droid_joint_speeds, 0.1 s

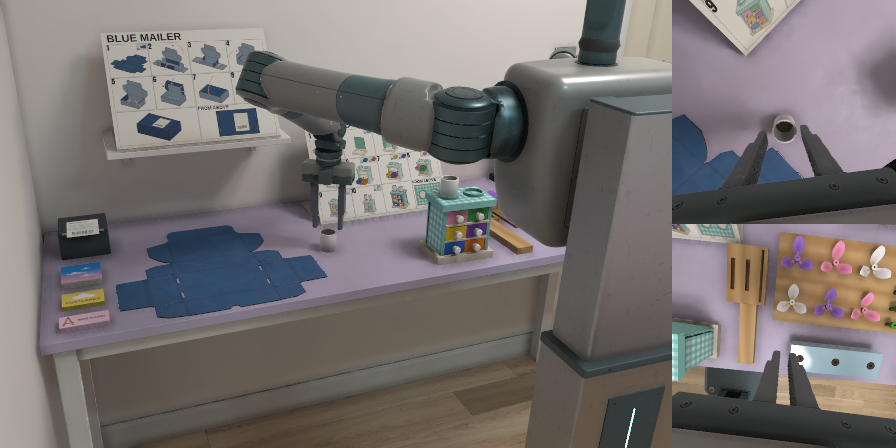R joints 83 55 -80 110 -93 95 54, 569 -322 217, 0 0 -100, 0 -100 0, 14. L joints 96 39 -124 91 -85 60 -161, 640 282 75, 0 0 -100, -51 -86 0, 55. Torso joints 764. Base. Camera -884 783 762, 87 -30 -39, -32 -95 1

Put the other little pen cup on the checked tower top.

[0.00, 0.00, 0.00, 0.00, 0.00, 0.00, 0.00, 0.89, -0.06, -0.02, -0.01, -0.03, -0.03, -0.05, 0.01, 0.57, 0.000, 0.000, 0.000, 0.00]
